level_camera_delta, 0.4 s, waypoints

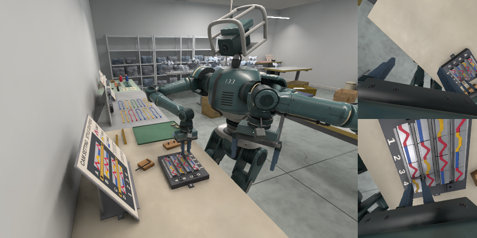R 34 515 799, 0 100 -1, -93 0 -37, 21. L 237 341 481, 0 100 0, -82 0 57, 110. Base. Camera 574, 0 38 92, 100 0 0

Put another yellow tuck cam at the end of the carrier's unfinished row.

R500512499500500500491 B500500500
